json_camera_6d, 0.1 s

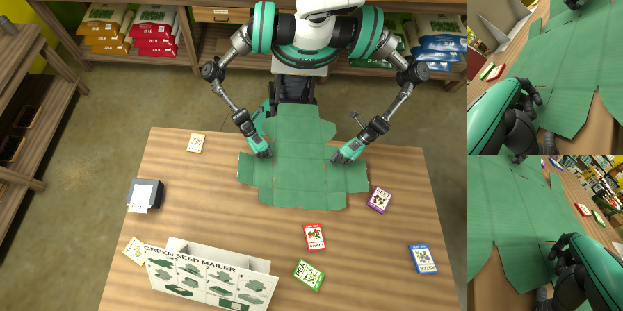R 134 -12 1090, 12 49 86, 67 60 -43, 29, tips 15 16 107, 16 77 108, 6 43 74, -10 40 66, -21 39 60. L 474 13 1064, -7 48 88, 80 -49 33, 29, tips 15 -16 107, 16 -76 108, 6 -43 74, -10 -40 66, -21 -39 60. Base. Camera 1778, -4 -41 -91
{"right": {"position": [0.134, -0.012, 1.090], "rotation": [0.731, -0.632, 0.256, 0.671, 0.601, -0.434], "gripper": 0.029, "thumb": [0.015, 0.016, 0.107], "index": [0.016, 0.077, 0.108], "middle": [0.006, 0.043, 0.074], "ring": [-0.010, 0.040, 0.066], "little": [-0.021, 0.039, 0.060]}, "left": {"position": [0.474, 0.013, 1.064], "rotation": [-0.590, -0.728, 0.349, 0.804, -0.492, 0.333], "gripper": 0.029, "thumb": [0.015, -0.016, 0.107], "index": [0.016, -0.076, 0.108], "middle": [0.006, -0.043, 0.074], "ring": [-0.010, -0.040, 0.066], "little": [-0.021, -0.039, 0.060]}, "base": [0.000, 0.000, 0.000]}

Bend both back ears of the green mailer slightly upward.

{"right": {"position": [0.139, -0.018, 1.080], "rotation": [0.733, -0.632, 0.252, 0.668, 0.600, -0.440], "gripper": 0.027, "thumb": [0.019, 0.018, 0.106], "index": [0.016, 0.077, 0.108], "middle": [0.006, 0.043, 0.074], "ring": [-0.010, 0.040, 0.066], "little": [-0.021, 0.039, 0.060]}, "left": {"position": [0.468, 0.007, 1.054], "rotation": [-0.593, -0.727, 0.345, 0.801, -0.492, 0.340], "gripper": 0.026, "thumb": [0.020, -0.018, 0.106], "index": [0.016, -0.077, 0.108], "middle": [0.006, -0.043, 0.074], "ring": [-0.010, -0.040, 0.066], "little": [-0.021, -0.039, 0.060]}, "base": [0.000, 0.000, 0.000]}
